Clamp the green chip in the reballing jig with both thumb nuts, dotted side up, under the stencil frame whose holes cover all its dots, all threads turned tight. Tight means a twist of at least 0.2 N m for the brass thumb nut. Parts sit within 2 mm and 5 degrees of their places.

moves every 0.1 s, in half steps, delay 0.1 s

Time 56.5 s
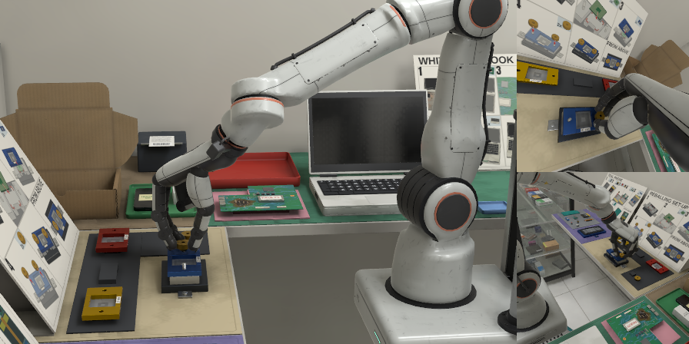C518 R464650606500600499414500552016t521548677i534585678m508585678r485561579l469560572e586548625

R498502499501594498500
R497500500502602497500
R499500502501606496500
R499502502500606497500
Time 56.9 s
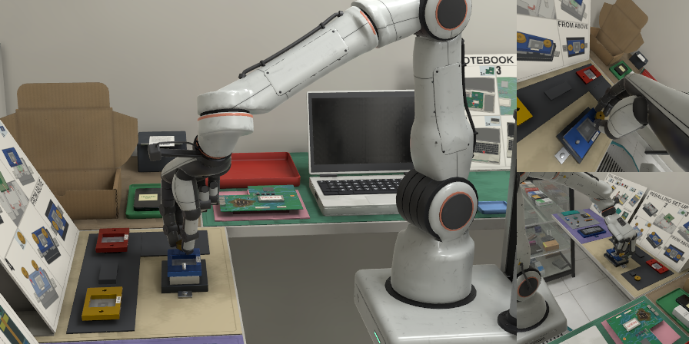C518 R464650606499600500467500594016t521547677i534585678m508584678r485561579l469560572e568549617

R499502502500604497500
R499500502500604497500
R499502502500606497500
R500502503500606497500
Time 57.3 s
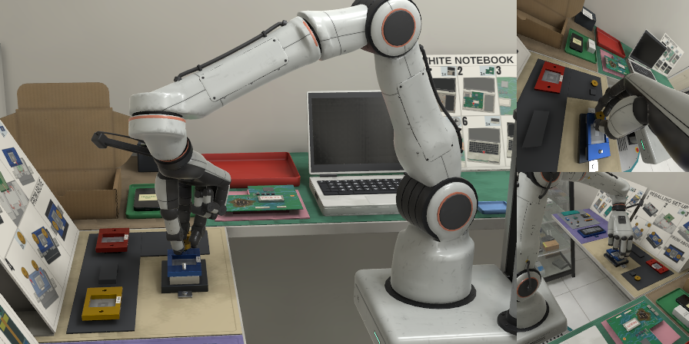C518 R463650606499600500544500590016t521547677i534585678m508584678r485561579l469560572e546555610

R502502501498606499500
R502502501498604499500
R502500501497604498500t501509497i499494498m500497499
R502500501496602499500t500503499i500498499m500499499
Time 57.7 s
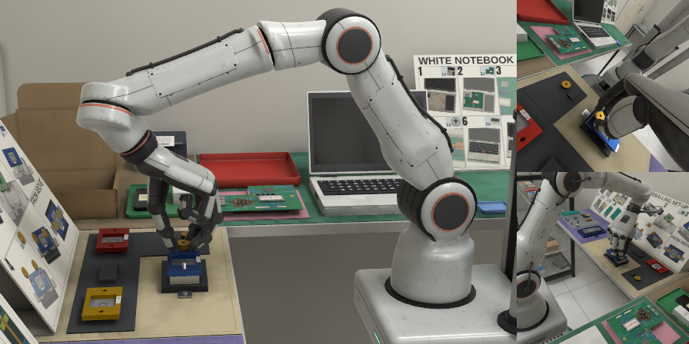C518 R463650607499600502595500531016t521547677i534585678m508584678r485561579l469560572e532562612

R503500502497596500500t500499500i500501500m500501500
R502500501497562500500t500499500i500502500m500502500
R502500501497524500500t500499500i500502500m500502500
Rt500498500i500502500m500503500
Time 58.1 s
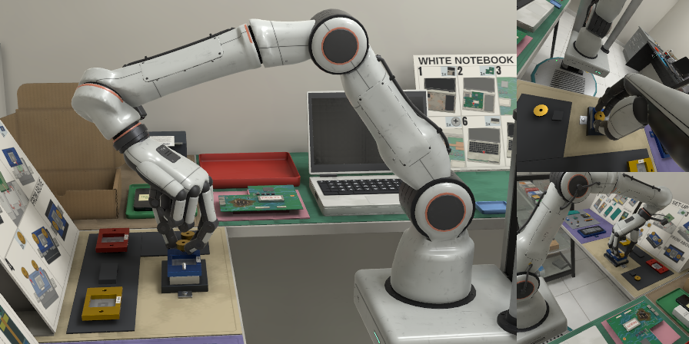C518 R463650607501600502595500467020t521545677i534586678m508585678r485561579l469560572e530563619

Rt500495500i499506500m500506500r500499502l500499502
Rt501496500r500500505l500500504
R502496501499480502500t501498500i500503500r500499506l501498505
R502494501499442502500r501495506l502497508
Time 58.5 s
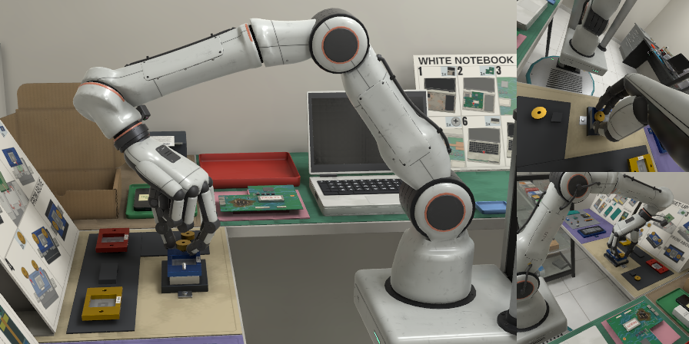C518 R463650607501600501594499465029t521541677i533592678m508591678r485561582l468559574e530562619

R503494500500412500500t500501500i500499500r501496506
R501496498501398498500r500499506l501499505
R501498498503396500500m501500500r500501505
R503498500503394500500r500500503l500500502
